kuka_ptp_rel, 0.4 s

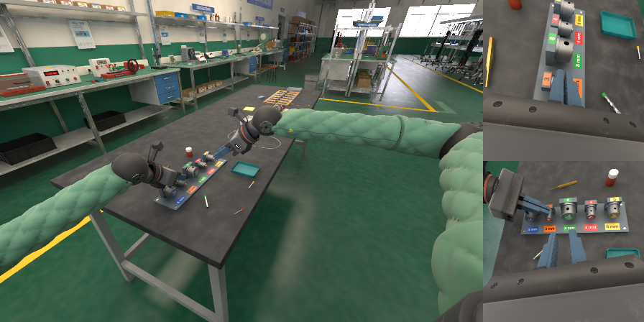R joints 91 66 -88 124 -94 43 7, 727 -199 146, 46 60 -65, 79 -61 0, 20. L joints 62 34 -64 116 53 -60 23, 766 -63 58, 48 -61 -63, -79 -61 0, 3. Torso joints 512. Camera 144 -37 493, 78 -33 -53, -39 -92 0

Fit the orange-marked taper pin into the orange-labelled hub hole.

L: PTP_REL {A1 0.84, A2 0.23, A3 -0.54, A4 0.04, A5 0.43, A6 0.22, A7 0.39}
L: GRIP(0.3)
